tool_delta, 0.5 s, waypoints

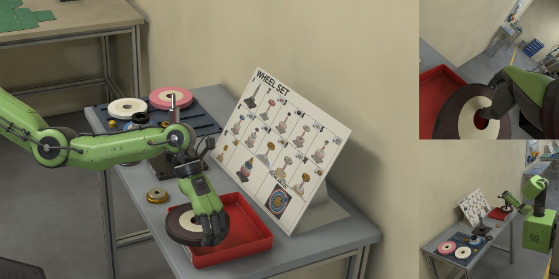R 9 848 1042, -1 100 0, 52 0 -85, 51, tips 15 13 125, 21 80 125, 4 79 125, -13 75 122. Base. Camera 930, 1 50 86, 100 -2 0

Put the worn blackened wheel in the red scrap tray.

R497502497500500500485t503549482i499471493m500484496r501493499 B544501537
